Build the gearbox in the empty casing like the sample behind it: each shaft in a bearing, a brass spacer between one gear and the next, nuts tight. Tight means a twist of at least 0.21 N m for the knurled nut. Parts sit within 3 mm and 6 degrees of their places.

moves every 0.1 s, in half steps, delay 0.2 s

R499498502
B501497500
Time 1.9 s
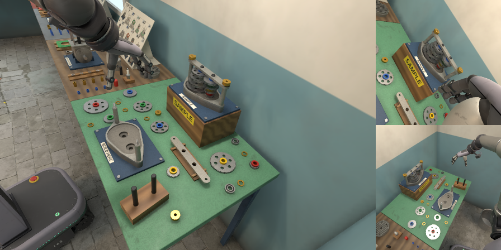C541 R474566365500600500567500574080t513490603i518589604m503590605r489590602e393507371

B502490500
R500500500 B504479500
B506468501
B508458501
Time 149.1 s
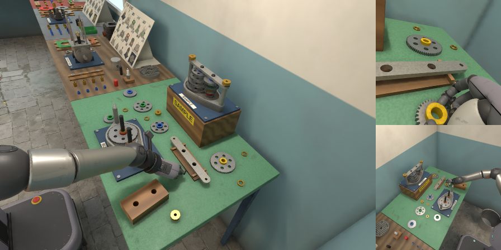C541 R506656365511589545596502472013t514521590i514557592m505538552r491536547e433580304

R493434504e485478479
R481422508t500506498i501493497
R467422514t500508497i501491496
R458434519t501509497i502490496
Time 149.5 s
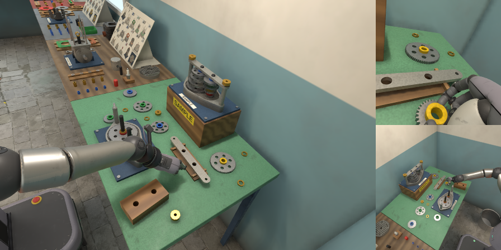C541 R506646365512589545596502472013t514521590i514557592m505538552r491537547e431577301

R458450519t501510496i502489495
R469468514t501512495i502488494
R482484510i503487494
hold
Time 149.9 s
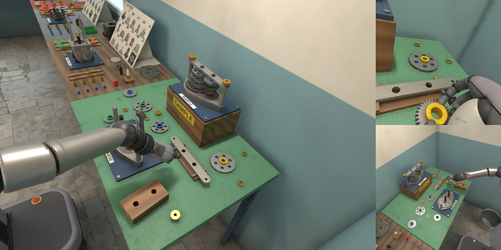C541 R499637368512589545596501472013t514521591i514557591m505538552r491537547e428575298

Ri502487494
hold
hold
R498478501500502500500
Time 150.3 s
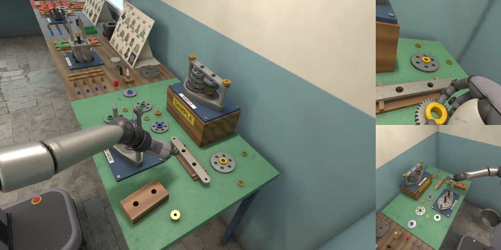C541 R498637369511589545596502472013t514521591i514556592m505538552r491537547e428574297

R498454501500504500500
R494422502500508500500
R489402503498512501500
R471394513498516501500
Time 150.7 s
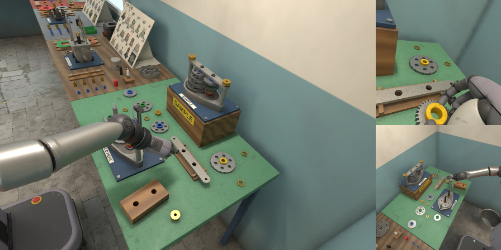C541 R498631369512589545595502470013t514521591i514556592m505538552r491537547e427573297

R451400523498518501500
R425430537498518501500
R407464545498518501500e497474511
R396500550498518501500e505478524
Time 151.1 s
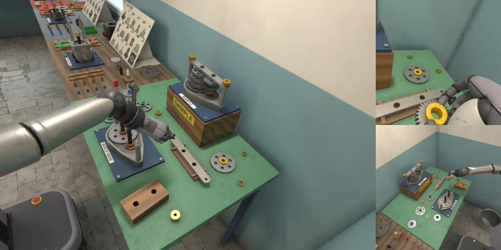C541 R492615372516589543592502461013t514521591i514556592m505538552r491537547e425567297

R396522550500518500500e510480533
R407532545500516500500e513480538
R422530538500512500500
R438524529
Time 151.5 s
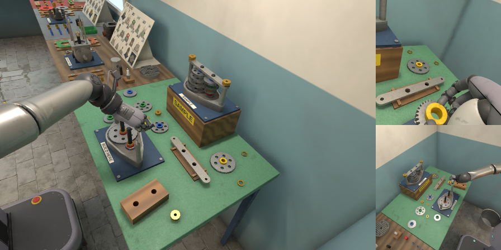C541 R475617379521589540587502451013t514521591i514556592m505538552r491537547e426563302

R452518523500504500500
R471510513
R486504508500502500500
hold
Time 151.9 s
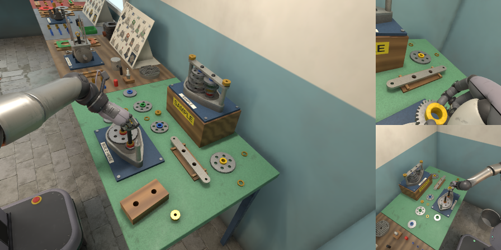C541 R467620383522589540586502448013t514521591i514556592m505538552r491537547e428561306

R498498501
hold
hold
hold
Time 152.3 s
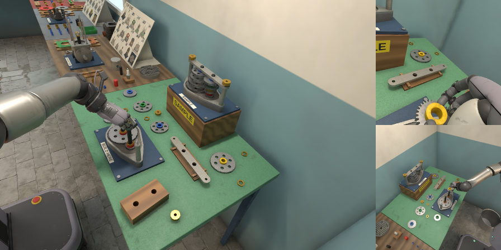C541 R466621384522589539585502448013t514521591i514556592m505538552r491537547e428561307

R499506502
R499516504
R499522504
R499524502
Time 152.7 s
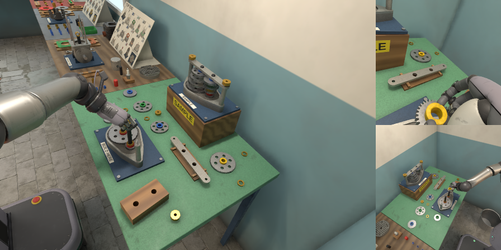C541 R466622384522589539585502448013t514521591i514556592m505538552r491537547e428561307

R498534501
R498550501
R498568501
R498578501
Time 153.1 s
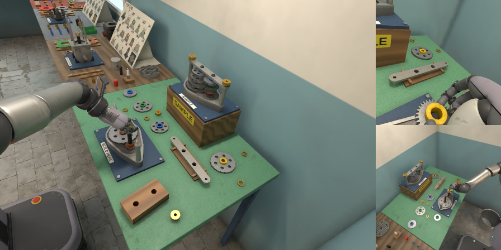C541 R466628384522589539585502448013t514521591i514556592m505538552r491537547e430562309

R498572501
R498558501
R498534501
hold
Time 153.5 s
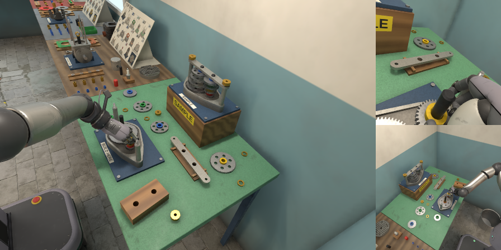C541 R466640384522589539585502448013t514521591i514556592m505538552r491537547e432566313

hold
hold
hold
R498500501t500506498i501493497
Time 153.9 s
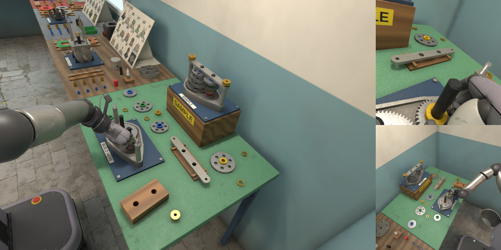C541 R466642384522589539585502448013t514521591i514556592m505538552r491537547e433567313

Rt499500500i500499500
Rt500498500i500501500
Rt500497500i500503500
Rt500496500i500504500
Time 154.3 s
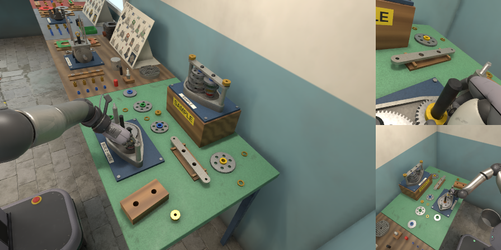C541 R466642384522589539585502448014t514521591i514557592m505538552r491537547e433567313

Rt499492500i499509500m500499502r500499502
Rt498486503i498517503m500500505r500499504
Rt498486503i498518503m500500505r500499504
Rt498488502i498516502m500500505r500499505
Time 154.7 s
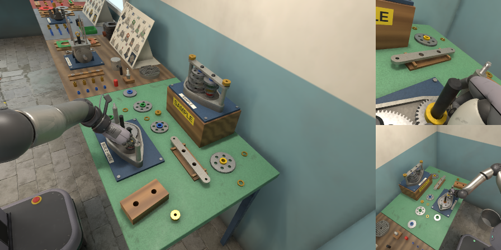C541 R466642384522589539585502448025t514513591i514564592m505537554r491536548e433567313

Rt500498500i500502500m500500505r500499504
Rt500502500i500496500m500499504r500499504
Rm500499503
Rt500502500i500496500
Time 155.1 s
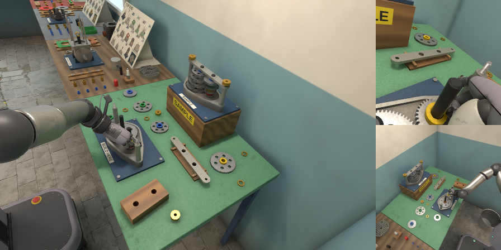C541 R466642384522589539585502448038t512505593i512575594m505537561r491534554e433567313

Rm500500501
hold
hold
R498480501
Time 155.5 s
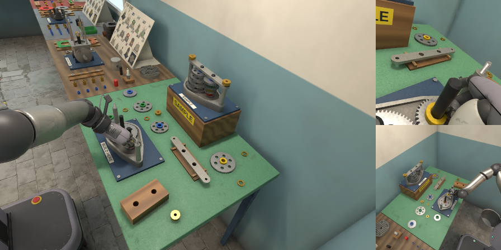C541 R466642384522589539585502448035t512506593i512572594m505537562r491534555e433567313

R498460501
R498432501e484482475
R498414501e481480470
R498402501e477474471
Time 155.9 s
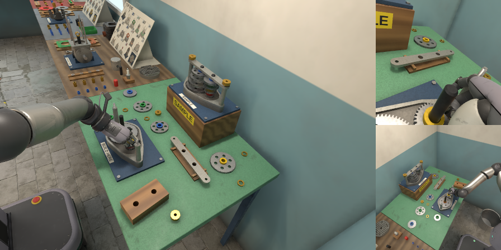C541 R466637384522589539585502448035t512506593i512572594m505537562r491534555e432565312

R498402501e478472475
R497418503
R499440502
R499464502
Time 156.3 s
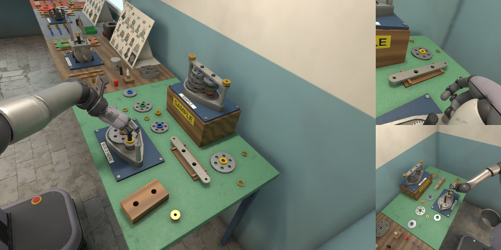C541 R466621384522589540585502448035t512506593i512572594m505537562r491534555e428561307

hold
hold
hold
hold
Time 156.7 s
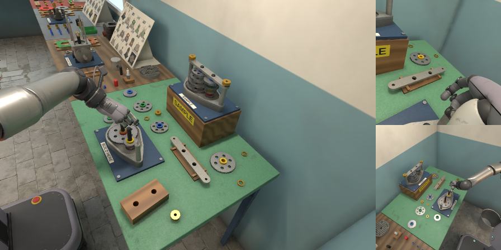C541 R466617384522589539585502448035t512506593i512572594m505537562r491534555e427560307

B503498500
B513492500
B527484501
B539476501
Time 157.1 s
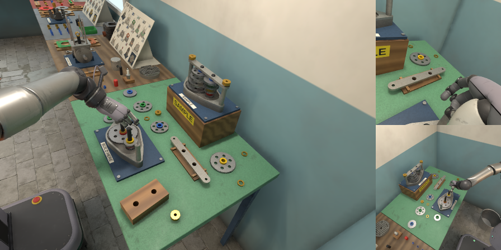C541 R468616384523589539585501448035t512506593i512572594m505537562r491534555e429560307

B546471501
B548470501
B544473501
B536478501
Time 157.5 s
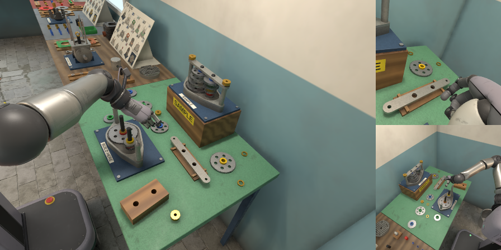C541 R490617385522589540586502448035t512506593i512572594m505537562r491534555e451560307

B524485501
B511493501
hold
hold
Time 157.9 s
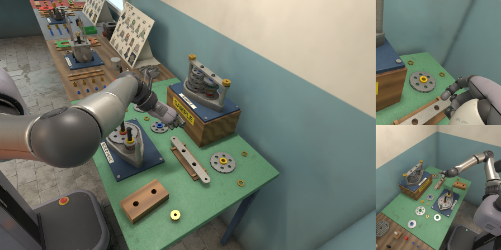C541 R503617386522589539586502448035t512506593i512572594m505537562r491534555e464559308

hold
hold
hold
hold
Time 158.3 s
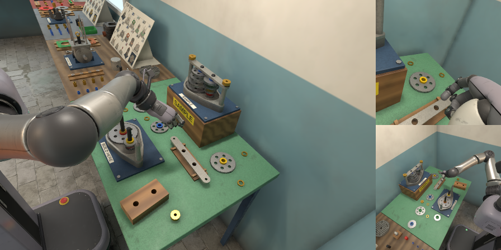C541 R502617386522589540586502448035t512506593i512572594m505537562r491534555e464559308

hold
R516510497500498500500t501506497i501495497
R536522493498494501500
R563538487496488501500
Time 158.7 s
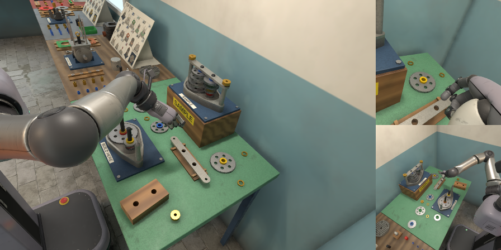C541 R503617386522589540586502449034t513507593i513571593m505537562r491534555e464560308

R581548484494482502500t500504499i500496500
R595556482494476502500t500503500i500497500
R601562480494472502500
R604564479492470500500t500504499i500496499m500500499
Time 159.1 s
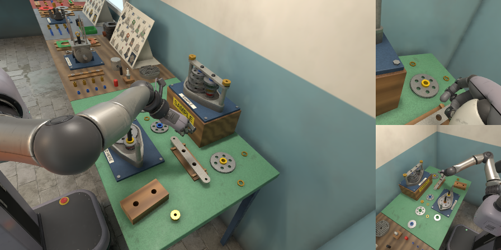C541 R515625383517591539590502457025t513513590i513565591m505537562r491534555e465564307

R606564479492470500500t500501500i500499500m500500501
R606564479492470500500t500502499i500496499m500500499
R604562479492470500500t500498500i500502500m500500501
R601558480494474500500
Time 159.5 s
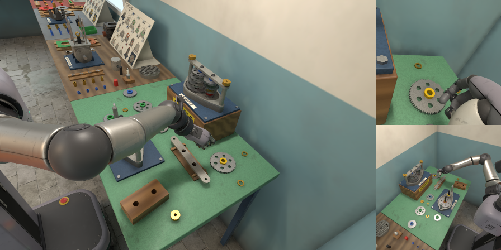C541 R533636380509593537596502473021t513516590i514563591m505537562r491534555e468569310

R593552483496478499500
R576542488498484499500i500501501
R554530492498490499500
R530516497500494500500
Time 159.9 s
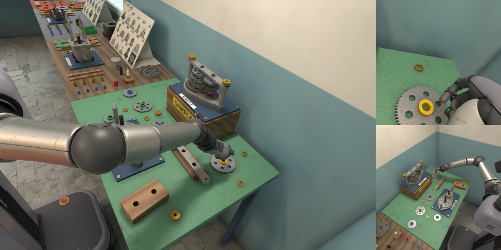C541 R550646376503594534599502487023t513514590i514565591m505537563r491534555e472575317

hold
hold
R498498501499500498500
hold
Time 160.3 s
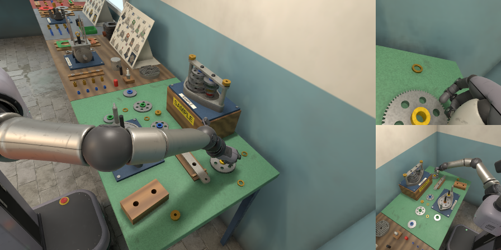C541 R553648376502594534599502489023t513514590i514564592m505537563r491534555e473578320

hold
hold
R500510508
R501524516
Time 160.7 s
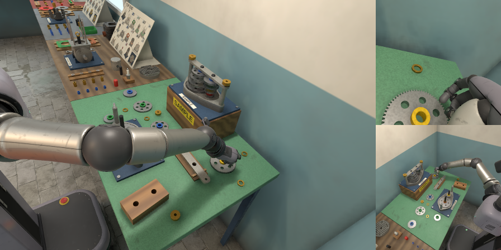C541 R552648376503594534599501489023t513514590i514564592m505537563r491534555e473578320

R501536518
R501538516
R498532509
R497526505
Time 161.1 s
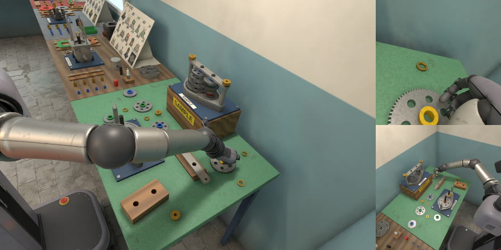C541 R553653378503594534599501489023t513514590i514564592m505537563r491534555e474580324

hold
R498506501
R498504501501500502500
hold
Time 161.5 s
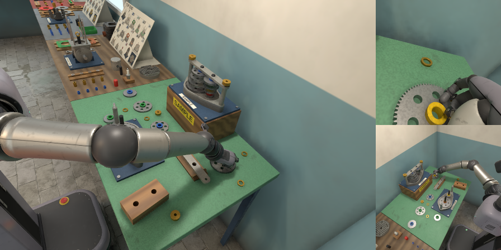C541 R553656379503594534599501489023t513514590i514564591m505537563r491534555e475582325

hold
hold
Ri499501501
Rt501504501i500496501
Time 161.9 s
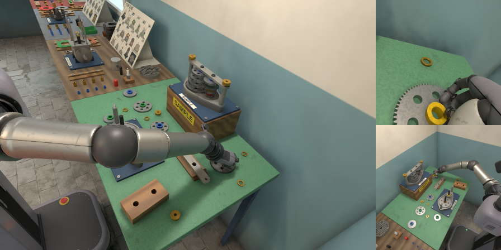C541 R553656379502594535599502489023t513514590i514564591m505537563r491534555e475582325

hold
hold
Rt500503500i500495501
hold
